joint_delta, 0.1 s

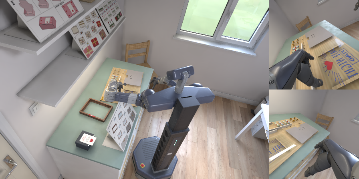R joints 20 47 -65 114 18 -96 75, 464 2 138, 7 33 -94, 99 -15 2, 59, tips 15 -4 125, 15 97 126, 6 44 74, -10 40 66, -21 39 59. L joints 68 95 -115 83 130 -34 -29, 519 318 66, -8 -19 -98, -91 41 0, 53, tips 15 0 125, 15 -93 127, 6 -44 74, -10 -40 66, -21 -39 60. Torso joints 539. Base. Camera -768 655 1422, 66 -25 -70, -26 -96 9

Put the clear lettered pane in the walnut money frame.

R425462475465406521612492t500503500i500498501m500500499r500500500l500500500 L500499500500500500500501t500503500i500496498m499500500r500500499l501501500 B500500500
